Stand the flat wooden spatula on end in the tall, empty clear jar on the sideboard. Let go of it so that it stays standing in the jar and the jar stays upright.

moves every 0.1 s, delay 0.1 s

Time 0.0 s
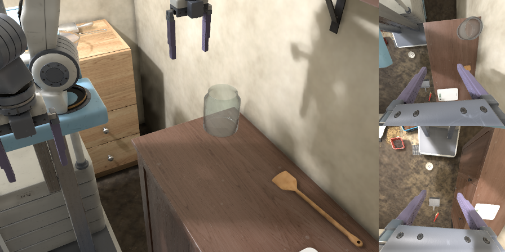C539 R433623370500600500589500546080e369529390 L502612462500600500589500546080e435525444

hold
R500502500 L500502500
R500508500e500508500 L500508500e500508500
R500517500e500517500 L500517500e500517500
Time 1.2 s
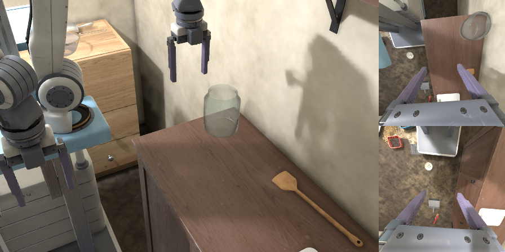C539 R433642370500600500589500546080e370548390 L502631462500600500589500546080e435543444

R500519500e497525501 L500519500e498526499
R500512500e497518501 L500512500e498518499
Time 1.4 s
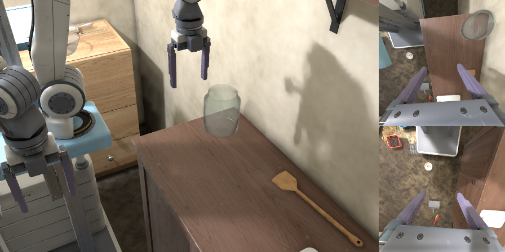C539 R433646370500600500589500546080e370552390 L502635462500600500589500546080e435548444

hold
hold
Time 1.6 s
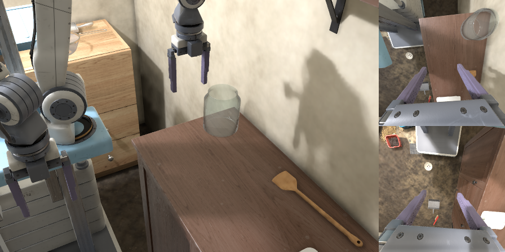C539 R433648370500600500589500546080e369554390 L502637462500600500589500546080e435550444

hold
L505505496500500499494
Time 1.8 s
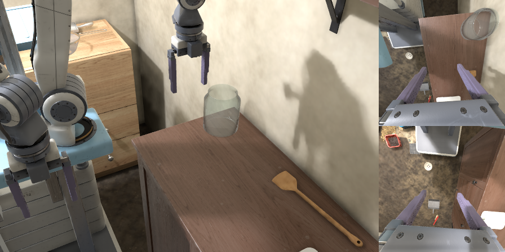C539 R433648370500600500589500546080e369554390 L502637462500600500589500546080e435550444

L512511491499500498489
L522518483499499497500
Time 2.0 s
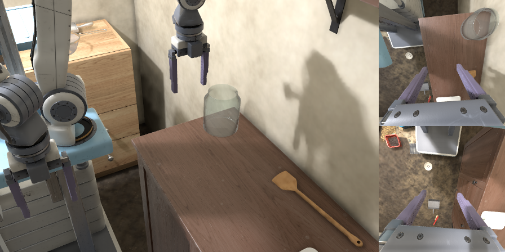C539 R433648370500600500589500546080e369554390 L503637462501600500589499546069e436550444

L531524477498499497494
L539528472498499496500
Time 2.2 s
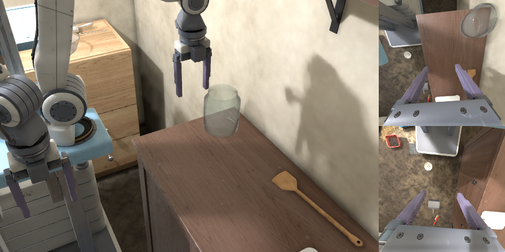C539 R433648370500600500589500546080e369554390 L507641459502600499589498547063e440551445

L544530468498499496494
L548530466498499495500
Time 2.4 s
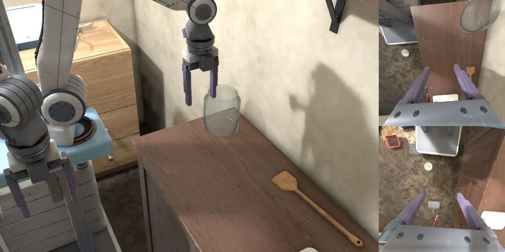C539 R433648370500600500589500546080e369554390 L514646454504600498588497547057e447552445

L549529465498499495495
L550528465498499494500
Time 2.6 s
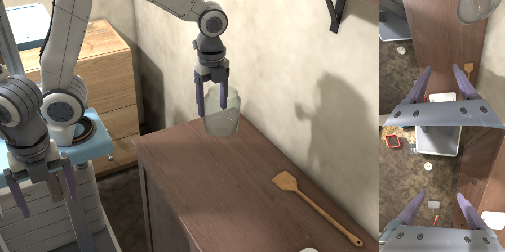C539 R433648370500600500589500546080e369554390 L522651448506600497588496548052e454555444

L551527465498499494494
L551527465498498494500
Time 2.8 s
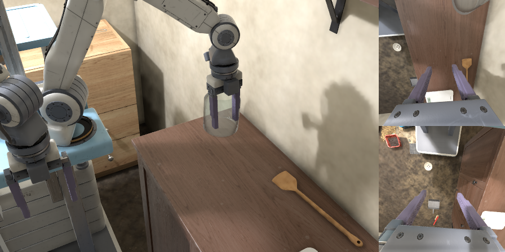C539 R433648370500600500589500546080e369554390 L530656442509599496587494548046e462558442

L551527465498498495494
L551528465498499495500
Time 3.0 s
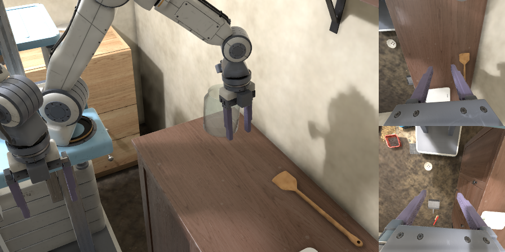C539 R433648370500600500589500546080e369554390 L537659437512599496587492549046e465560441

L550528464498499495495
L550528464498499495500
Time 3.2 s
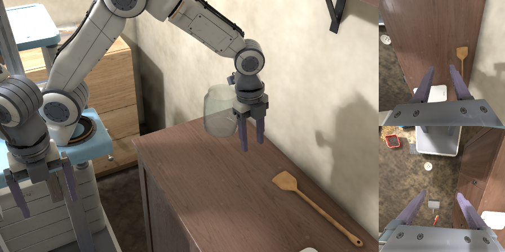C539 R433648370500600500589500546080e369554390 L548665429515599494586490550035e476568437

L549528464498499496494
L550529466498499496500
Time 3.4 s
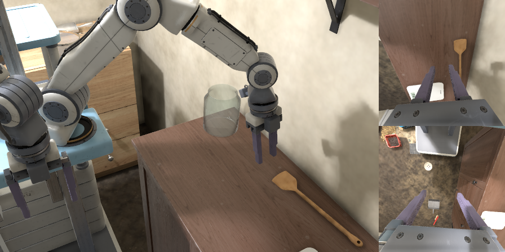C539 R433648370500600500589500546080e369554390 L556670423517598494585488551029e483574434

L551529468498499495496
L553529472497499494500
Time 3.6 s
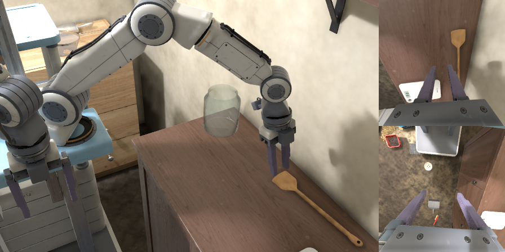C539 R433648370500600500589500546080e369554390 L565675417519598493585487551025e489582431

L556529477496498493500
L556530483495499493500
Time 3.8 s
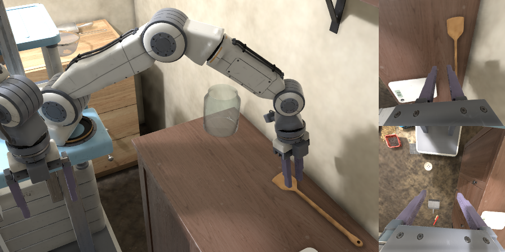C539 R433648370500600500589500546080e369554390 L574680412522597491584486552025e495591429

L553531488495499493500
L543532494495500493500
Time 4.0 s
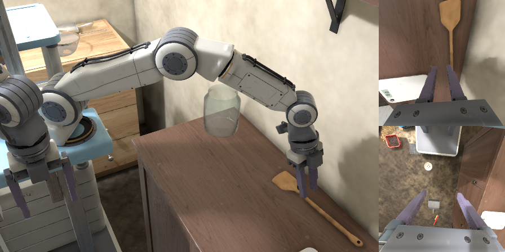C539 R433648370500600500589500546080e369554390 L583686409526596489583484553025e500603428

L532532498496500494500
L519527501497500496500
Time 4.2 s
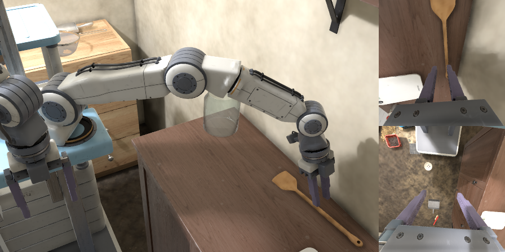C539 R433648370500600500589500546080e369554390 L591692408529595486583483554025e503612428

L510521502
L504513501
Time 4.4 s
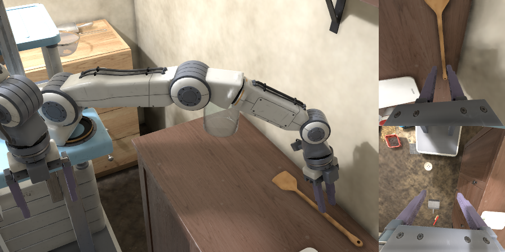C539 R433648370500600500589500546080e369554390 L594696408531594485582482554025e504617429

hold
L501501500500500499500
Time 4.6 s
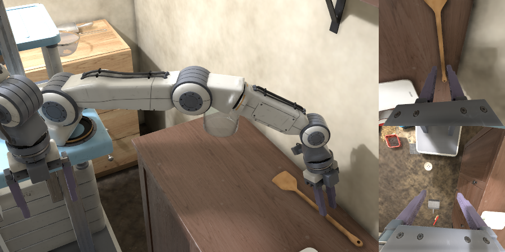C539 R433648370500600500589500546080e369554390 L594699408531594484582482554025e505618429

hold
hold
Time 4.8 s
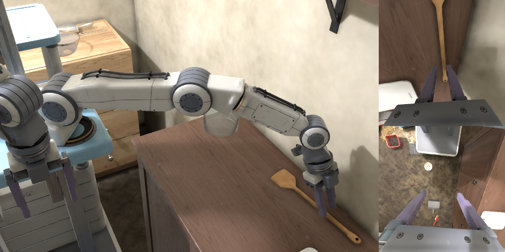C539 R433648370500600500589500546080e369554390 L594699408532594484582481554025e505618429

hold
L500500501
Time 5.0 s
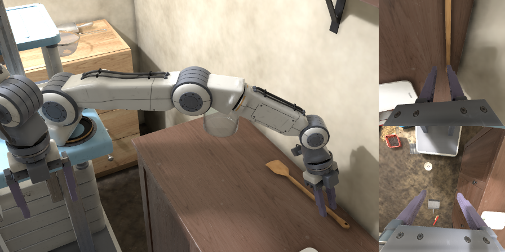C539 R433648370500600500589500546080e370554390 L594699408532593484582481554025e505618429

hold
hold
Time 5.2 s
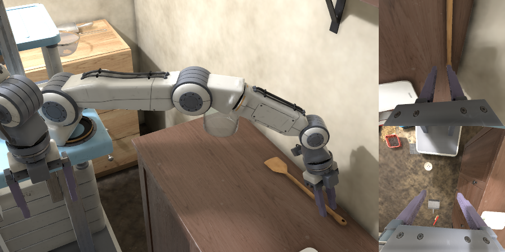C539 R433648370500600500589500546080e370554390 L594699408532593484582481554025e505618429

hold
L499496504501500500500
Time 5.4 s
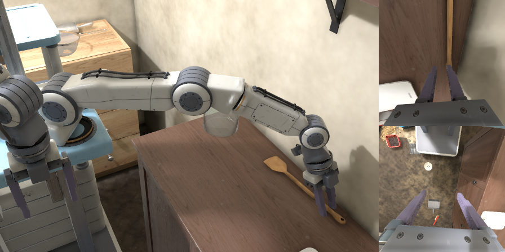C539 R433648370500600500589500546080e370554390 L594699408532593484582481554025e505618429

L498492509502499501500
L496490519504499503500
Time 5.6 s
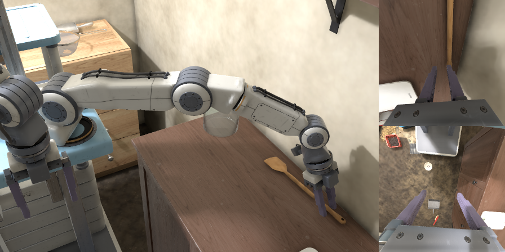C539 R433648370500600500589500546080e370554390 L594698409532594485582481554025e504616429

L494493528506499504500
L494498532507500504500
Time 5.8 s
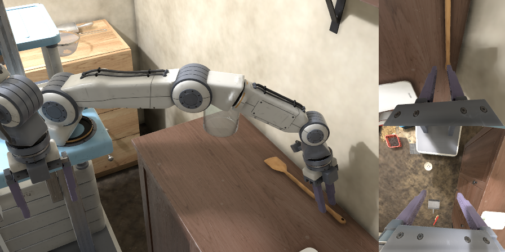C539 R433648370500600500589500546080e369554390 L594696412530594487582481554025e504616430

L494503530507500504500
L495507523505500504500
